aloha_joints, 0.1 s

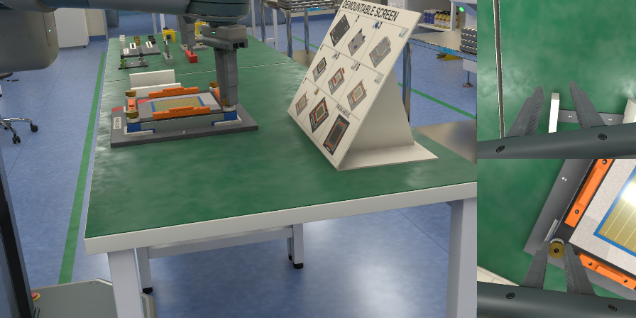R joints 83 33 -89 119 -97 90 -113, 504 -108 68, 0 0 -100, -32 95 0, 25. L joints 113 76 -115 118 -86 85 -126, 479 455 129, 0 -1 -100, 24 -97 1, 46. Torso joints 662. Base. Camera 299 -1424 385, 15 93 -33, 98 -19 -7
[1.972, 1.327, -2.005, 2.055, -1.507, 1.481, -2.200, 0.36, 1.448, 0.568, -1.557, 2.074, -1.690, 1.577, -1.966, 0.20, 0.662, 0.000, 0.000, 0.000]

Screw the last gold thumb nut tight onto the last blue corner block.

[1.973, 1.327, -2.005, 2.055, -1.507, 1.482, -2.200, 0.36, 1.431, 0.566, -1.536, 2.073, -1.695, 1.594, -1.295, 0.00, 0.662, 0.000, 0.000, 0.000]
